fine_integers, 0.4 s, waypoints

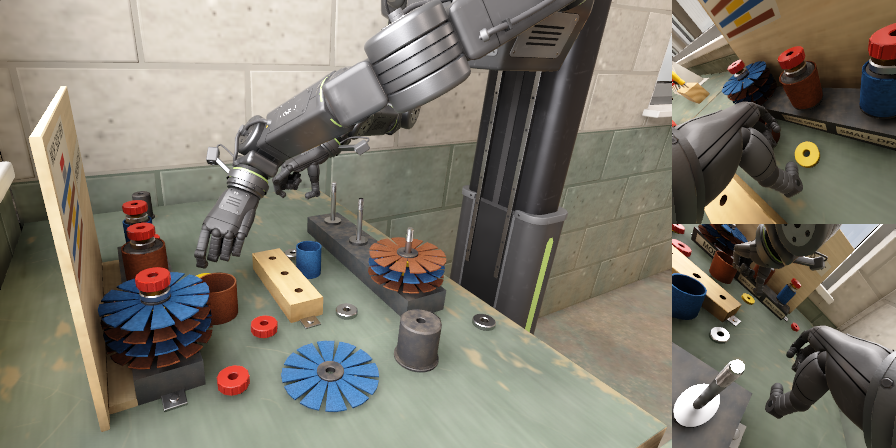R 351 -144 72, 18 0 -98, 98 -3 18, 26, tips 13 13 90, 13 66 91, 5 37 62, -8 34 55, -18 33 50. L 548 -2 45, 21 -15 -97, -60 -80 -1, 30, tips 12 -10 91, 13 -69 92, 5 -36 62, -8 -34 55, -18 -33 50. Base. Camera 658 595 358, -44 -81 -39, -88 46 4
35106,-14356,7209,21553,20987,1909,2588,1318,1285,9008,1344,6611,9126,528,3654,6199,-844,3364,5508,-1811,3299,4999,54826,-227,4524,28820,-9702,3774,2957,1247,-1032,9101,1300,-6882,9153,527,-3615,6192,-813,-3392,5530,-1791,-3273,4999,0,0,0

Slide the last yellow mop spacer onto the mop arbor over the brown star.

35106,-14353,7178,21554,20987,1902,2600,1314,1281,9006,1341,6614,9120,529,3655,6209,-847,3369,5519,-1759,3320,4948,56146,-1414,-356,28704,-9792,3830,2967,1191,-1012,9096,1275,-6895,9143,528,-3616,6202,-816,-3404,5534,-1773,-3272,5002,4,3,1
